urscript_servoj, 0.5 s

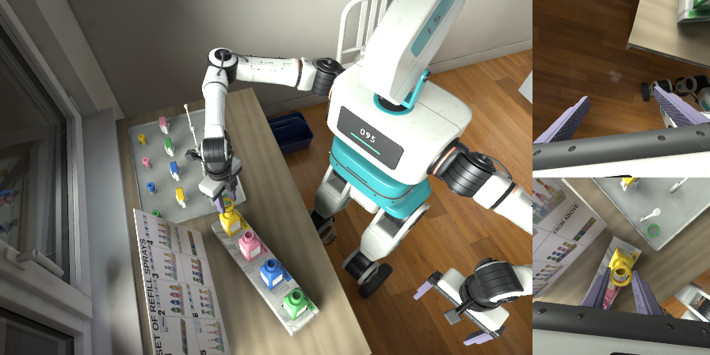R joints 104 42 -101 96 -80 87 -52, 484 -209 214, 0 0 -100, -97 -25 0, 42. L joints 120 94 -101 126 -80 106 -147, 300 410 254, 0 0 -100, 0 -100 0, 128. Torso joints 344. Base. Camera 743 298 1168, -36 -43 -83, -75 66 -2
servoj([1.8100, 0.7387, -1.7586, 1.6773, -1.3979, 1.5265, -0.9086]) # right
rq_move(171) # right
servoj([2.0914, 1.6421, -1.7616, 2.1981, -1.4024, 1.8564, -2.5578]) # left
rq_move(0) # left
set_torso([0.344])
set_base([0.000, 0.000, 0.0000])

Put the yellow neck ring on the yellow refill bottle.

servoj([1.7792, 0.7384, -1.7696, 1.6783, -1.4245, 1.4965, -0.9085]) # right
rq_move(190) # right
set_base([0.000, 0.000, 0.0006])
